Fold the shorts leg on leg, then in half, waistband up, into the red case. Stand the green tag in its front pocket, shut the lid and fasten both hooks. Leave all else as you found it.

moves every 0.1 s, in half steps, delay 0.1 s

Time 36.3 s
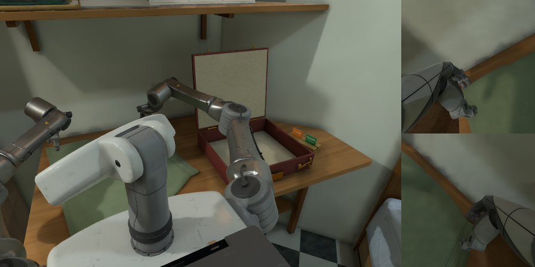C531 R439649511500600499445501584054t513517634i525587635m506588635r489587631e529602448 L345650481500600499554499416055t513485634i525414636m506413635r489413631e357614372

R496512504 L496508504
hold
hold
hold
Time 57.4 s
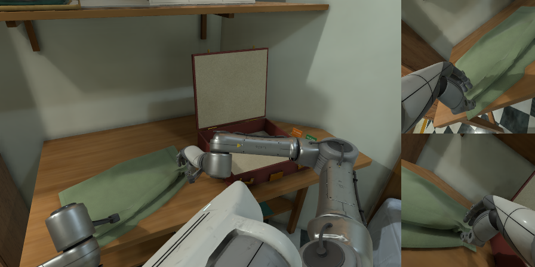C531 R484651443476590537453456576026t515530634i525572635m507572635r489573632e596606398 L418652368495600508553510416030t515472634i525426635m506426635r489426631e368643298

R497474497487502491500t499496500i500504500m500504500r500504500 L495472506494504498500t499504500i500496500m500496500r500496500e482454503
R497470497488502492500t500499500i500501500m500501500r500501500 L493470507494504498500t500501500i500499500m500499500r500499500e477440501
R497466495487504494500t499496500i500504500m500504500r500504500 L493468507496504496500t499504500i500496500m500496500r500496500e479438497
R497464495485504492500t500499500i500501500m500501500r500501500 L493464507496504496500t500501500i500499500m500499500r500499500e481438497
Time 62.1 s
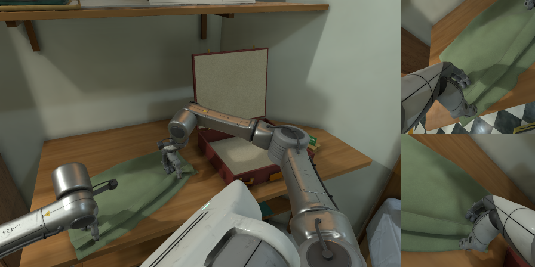C531 R475654439516596477447528580054t513516634i525586635m507586635r489586632e564601407 L422654375516596477553472420054t513484634i525414635m506414635r489414631e364615304

R506500490 L506502490
R506500490 L506502490
R506500490 L506502490
R506500490 L506500490
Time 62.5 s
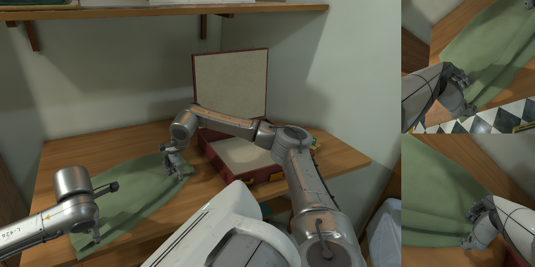C531 R476654437515596477447528580054t513516634i525586635m507586635r489586632e566601406 L423655373516596478553473420054t513484634i525414635m506414635r489414631e364615304

R506500490 L506498490
R506498490i499499500 L506498490
R506498490i499498500 L506500490
R506498490 L506500490i499501501
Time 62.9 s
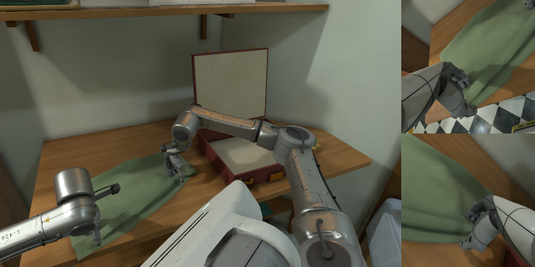C531 R477654435515596477447527581054t513516634i525587635m507586635r489586632e568601406 L424655372516596477553473420054t513484634i525414635m506414635r489414631e363615304

R505498491 L506498490
R504498493i500498500 L505498491
hold
Li500503499
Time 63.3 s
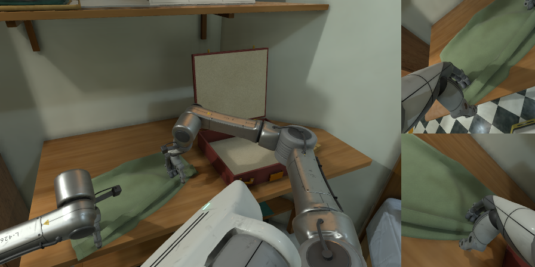C531 R478654434515596477447527580054t513516634i524586635m507586635r489586632e569601406 L425654370515596477553473420054t513484634i524413636m506414635r489414631e363615304

hold
Ri501499500
hold
Li501500500
R501500496m499499500 L501500499
hold
R504500496 L504500496
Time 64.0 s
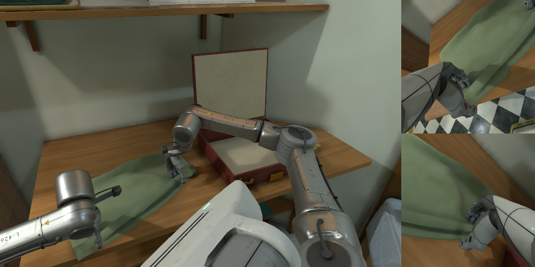C531 R478654433515596477447528580053t513516634i525585636m506585635r489586632e569601406 L425655370516596477553472420053t513484634i525416635m506414635r489414631e363615304

R505500491 L504500493i500499500
R506500490i500500499 L505500491
R506498490 L505498491
R506498490 L505500491
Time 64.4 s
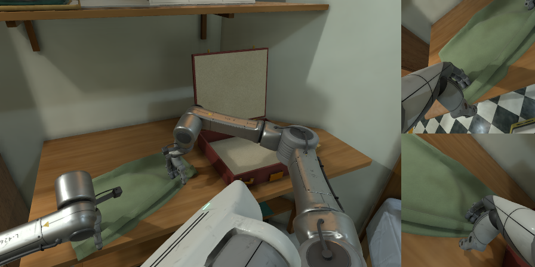C531 R479654432515596477447527581053t513516634i525585635m506585635r489586632e570601406 L426655369516596477553473420054t513484634i525414635m506414635r489414631e363615303

R506498490m501501500 L505500491
R506500490i500500501 L505498491
R508500488 L505498491
R508500488 L505500491i499501500
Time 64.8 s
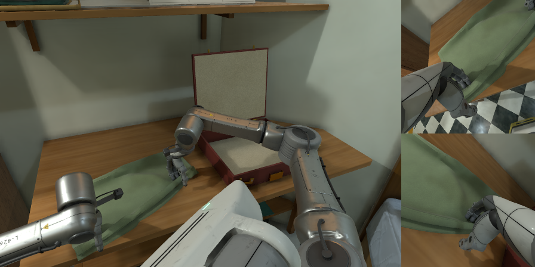C531 R480654430515596477447527580054t513516634i525586635m507586635r489586632e572601405 L427655367516596477553473420054t513484634i525414635m506414635r489414631e363615303

R506500490 L505500491
R506500490m500499500 L505500491
R506502490i499499500 L505502491m500501500
R506502490 L505502491i500501501
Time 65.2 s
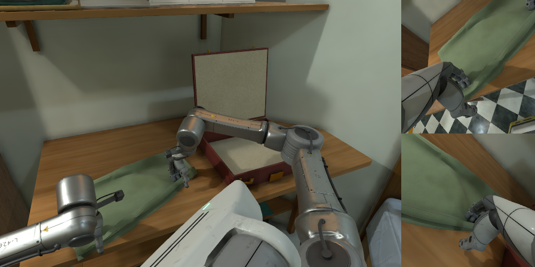C531 R482655428515596477447527580054t513516634i525586636m507586635r489586632e573600405 L428655366516596477553473420054t513484634i524414635m506414635r489414631e363615303

R506500490 L505500491
R505500491
Li500502500
Rm499499500
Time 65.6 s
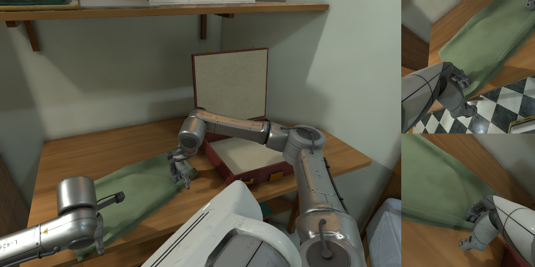C531 R482655427515596477447527580054t513516634i524586636m506586635r489586632e575600405 L428655365515596478553473420054t513484634i525414636m507414635r489414631e363616303

hold
Li500502499
R501496499i501498500 L503496497e502488504
R501490499 L503490497e499478501
R501482499 L501482499e499472501
R501474499m501500500 L499474499i500499500e500468503
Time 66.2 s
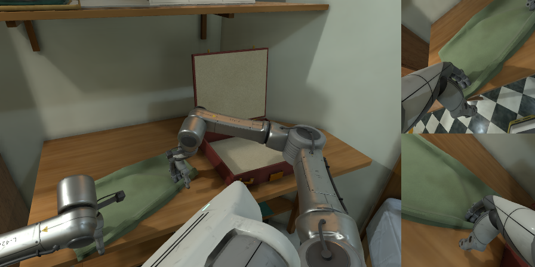C531 R482653427515596477447528580053t513516634i525585636m506585635r489586632e575600405 L429653365516596477553472420053t513484634i525416635m506415635r489414631e363613303

R501470499i500501500 L501470499e500470503
R501466499501502501500t500499500i500502500m500502500r500502500 L500466500501502501500t500501500i500497500m500498500r500498500
R503464497507506504500i500503500 L495462503507506504500
R508464497512510508500 L489464506512510508500
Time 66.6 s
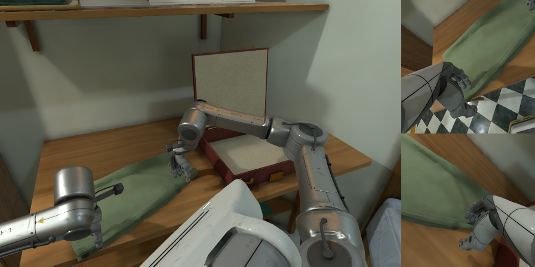C531 R483647427514597478448526581054t513515634i525586636m506586635r489587632e575597405 L428647365514596478552474419054t513485634i525414635m507414635r489413631e363606303

R515460498515512508500t500498500i500503500m500503500r500503500 L480462514513514509500t500503500i500498500m500497500r500498500
R521460500515514508500i500501500m500501500r500501500 L471462520515514508500t500502500m500499500r500499500
R521464500512512508500t499497500i500503500m500503500r500503500 L466464523513512506500t499503500i500497500m500497500r500497500
R521468497510510506500t500498500i500501500m500501500r500501500 L466468523512510505500t500501500i500499500m500499500r500499500
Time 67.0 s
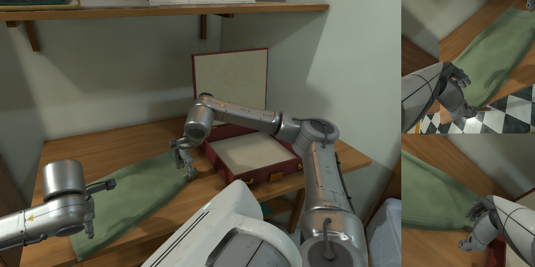C531 R486639427507599487455514588059t512514634i525588636m506588635r489589632e580592403 L423639369507599487545485412059t512487634i525412635m507412635r489411631e361602300

R520474499510508504500t500498500i500502500m500502500r500502500 L471474520509508505500t500502500i500498500m500498500r500498500
R514480499506506502500 L480482514507506504500
Rt500499500 L489490506
R501496499m500501500 L496496502t500501500
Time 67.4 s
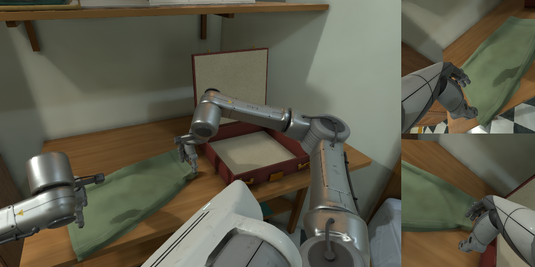C531 R489634427503600493460508591063t512511634i525591636m506590635r489591632e585589401 L417634374503600493540492409063t512489634i525409635m507410635r489409631e359601296

L499498499501500501500
R501498499501500501500
hold
hold
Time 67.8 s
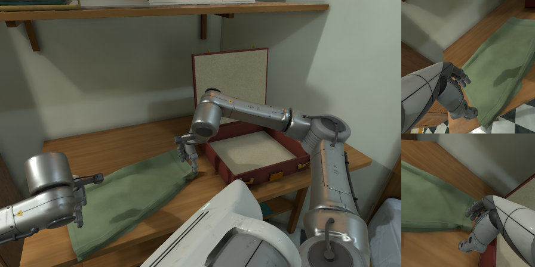C531 R489634428502600493460507591063t512511634i525591636m506591635r489591632e585589401 L417634374503600493540493409064t512489634i525409635m507409635r489409631e359601296

B500499501
B501491509
B503477523
B505463537
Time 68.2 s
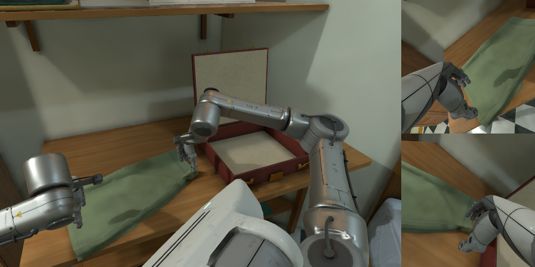C531 R487634429503600494457507590063t512511634i525591636m506591635r489591632e585589406 L416634373503600494543493410064t512489634i525409635m507409635r489409631e362601293

B506453547
B507448552
B507450550
B506458543
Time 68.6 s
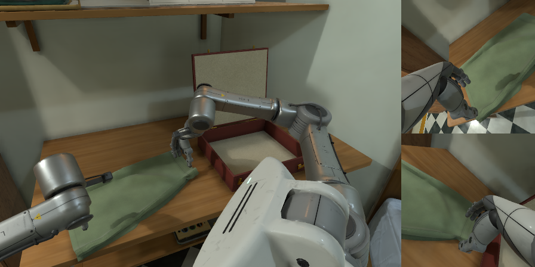C531 R483634436503600494445507583063t512511634i525591636m506591635r489591632e582589422 L420634371504600494554493416064t512489634i525409635m507409635r489409631e374601286

B504470531
B501485515
R497494492501500499500
hold
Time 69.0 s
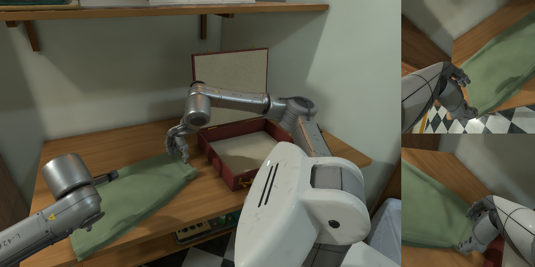C531 R479634439504600494439507579063t512511634i525591636m506591635r489591632e578589436 L421634370504600494561493421064t512489634i525409635m507409635r489409631e384601280

R500498497
hold
hold
hold
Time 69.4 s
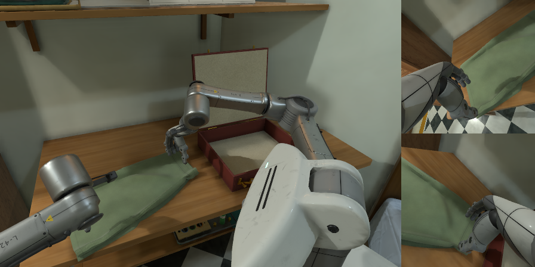C531 R479634439504600494439507579063t512511634i525591636m506591635r489591632e578589436 L421634370504600494561493421064t512489634i525409635m507409635r489409631e384601280

hold
hold
hold
R487498502 L510498506
R471498506500498500500 L521498516501500501500
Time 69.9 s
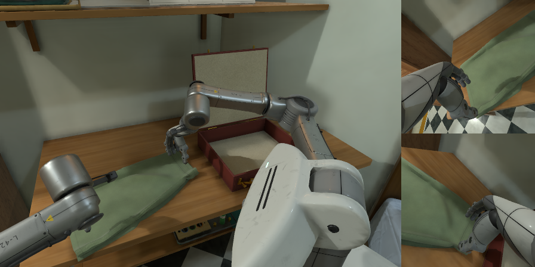C531 R479634439504600494439507579063t512511634i525591636m506591635r489591632e578589436 L421634369504600494561493421064t512489634i525409635m507409635r489409631e384601280

R454500510m500499500 L531500528503500503500
R441500512501496501500t500501500i499499500r500499500 L539502534504500504500
R436500512501496501500t500504500i499498500 L545502537504500504500
R433502513501496501500t500501500i500499500m500499500 L549504538506498502500
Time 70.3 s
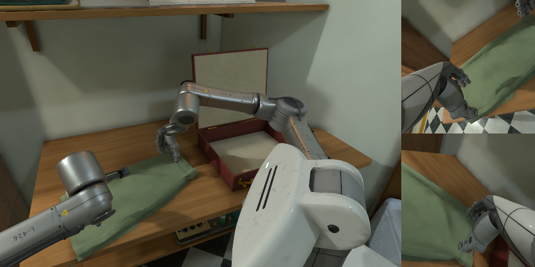C531 R467634442505600494437507578062t512512634i525590636m506590635r489591632e565590436 L428634376502600496561496421064t512489634i525409635m507409635r489409631e386602293

R433504513501496501500t500502500i500499500m500499500 L549504538506498502500
R436504512501496501500t500500499m500499500r500499500 L546506538504500504500
R440504511501496501500m500499500 L543508536504500504500
R443506511501496501500i500499500m500499500r500499500 L543508533506500502500e521502548
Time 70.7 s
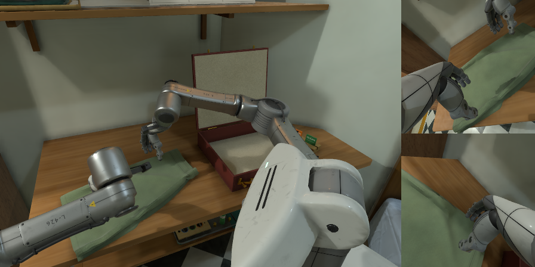C531 R454635444505600494435508576059t513514634i525589636m506590635r489590632e555591435 L437636384500600499562499421064t512489634i525409635m507409635r489409631e390604303

R448508507501496501500t500500501m500499500 L540510527506500502500e518492540
R452508506501496501500t500501501i500499500m500499500r500499500 L538512526504500504500e518482537
R455510506503496503500t500504500i500498500 L536514526506498505500e519492538
R458512505503496503500t500501500i500499500m500499500r500499500 L534514525507498504500e519506536
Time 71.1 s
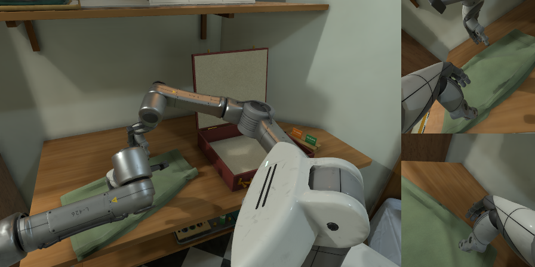C531 R442637447505600494433508574059t512514634i525588636m506588635r489589632e543593433 L446638392497600503562504421064t512489634i525409635m507409635r489409631e395601313

R462512504501496501500t500503500i500498500m500499500r500499500 L532516521506500502500
R466514502501496501500t500499500i500499500 L529518518503500503500
R470518500 L528524517503500503500
R473526500501498501500 L526530515
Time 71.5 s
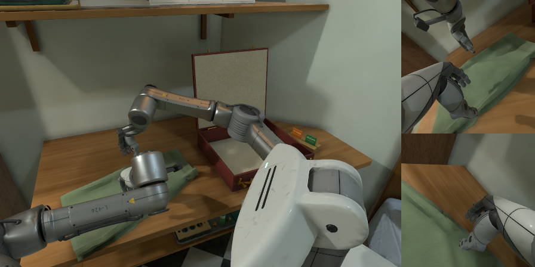C531 R433640448505600495431507572054t513516634i525586636m506588635r489588632e535595431 L452642397495600506562508422064t512489634i525409635m507409635r489409631e400603321

R479536500i500501500 L522538511
R484544497 L519540509
R489538498 L513534506
R494526498 L509522502
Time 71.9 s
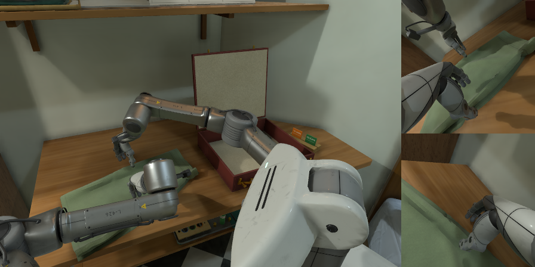C531 R428648448505600495430507571056t513515634i525587636m506587635r489588632e531599429 L457650400494600507562509422064t512489634i525409635m507409635r489409631e403609326

R498512496 L506510500
R500502497
hold
hold
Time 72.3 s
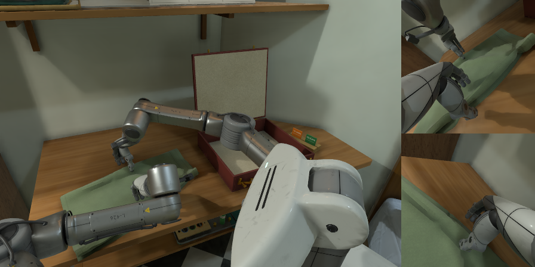C531 R427652448505600496430506571056t513515634i525587636m506587635r489588632e530601429 L458654401494600507562509422064t512489634i525409635m507409635r489409631e404611327

R501500499 L501500499
R503508497 L501506499
R503514497 L500510497
R501516499 L500512497
R500514497 L500512500
